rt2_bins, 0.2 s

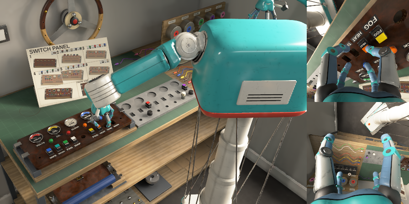R 386 -161 474, 0 0 -100, 0 100 0, 126, tips 0 -73 123, 72 0 123, 0 72 123, -72 0 123. L 146 573 97, 7 -9 -99, -57 81 -11, 53, tips 0 33 123, 33 0 123, 0 -33 123, -33 0 123. Base. Camera -996 509 1111, 78 -11 -62, -9 -99 6

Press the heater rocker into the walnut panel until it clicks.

0 128 128 128 128 128 128 0 128 128 128 128 128 128 128 128 128 128 128 128 128 129 129 128 128 128 145 128 128 128 128 128 128 128 128 128 128 128 128 128 128 128
